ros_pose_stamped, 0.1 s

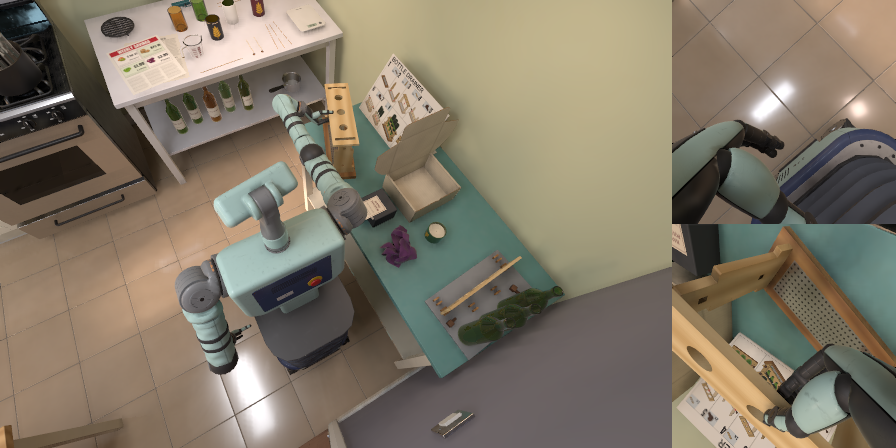R 553 -443 1025, -37 -90 24, -14 -21 -97, 6, tips 11 28 105, 14 46 105, 3 48 105. L 33 268 468, 15 -77 -62, -1 -63 78, 81, tips 13 10 103, 18 -89 104, 3 -90 105. Base. Camera -309 46 2036, 36 -24 -90, -47 -88 4
right_pose: {position: {x: 0.5530, y: -0.4426, z: 1.0247}, orientation: {x: -0.105, y: -0.606, z: 0.770, w: 0.170}}
right_gripper: {position: 0.0056}
right_thumb: {thumb_x: 0.0111, thumb_y: 0.0284, thumb_z: 0.1047}
right_index: {index_x: 0.0139, index_y: 0.0457, index_z: 0.1048}
right_middle: {middle_x: 0.0032, middle_y: 0.0476, middle_z: 0.1049}
left_pose: {position: {x: 0.0326, y: 0.2680, z: 0.4682}, orientation: {x: 0.899, y: 0.027, z: 0.069, w: 0.432}}
left_gripper: {position: 0.0806}
left_thumb: {thumb_x: 0.0128, thumb_y: 0.0103, thumb_z: 0.1033}
left_index: {index_x: 0.0178, index_y: -0.0890, index_z: 0.1043}
left_middle: {middle_x: 0.0035, middle_y: -0.0895, middle_z: 0.1053}
base: {forward: 0.0000, left: 0.0000, turn_left: 0.000}

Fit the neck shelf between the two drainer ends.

right_pose: {position: {x: 0.5520, y: -0.4420, z: 1.0205}, orientation: {x: -0.105, y: -0.606, z: 0.770, w: 0.170}}
right_gripper: {position: 0.0000}
right_thumb: {thumb_x: 0.0153, thumb_y: 0.0477, thumb_z: 0.0978}
right_index: {index_x: 0.0170, index_y: 0.0308, index_z: 0.0981}
right_middle: {middle_x: 0.0034, middle_y: 0.0454, middle_z: 0.1040}
left_thumb: {thumb_x: 0.0127, thumb_y: 0.0102, thumb_z: 0.1033}
left_middle: {middle_x: 0.0034, middle_y: -0.0894, middle_z: 0.1053}
base: {forward: 0.0001, left: -0.0002, turn_left: 0.000}
